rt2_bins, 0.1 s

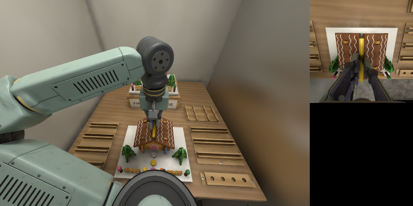R 481 2 176, 0 0 -100, -4 -100 0, 10. Base. Head 0 43. Camera 239 0 502, 73 0 -68, 0 -100 0

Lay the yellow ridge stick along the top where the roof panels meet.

0 128 128 124 128 128 128 239 128 128 128 128 128
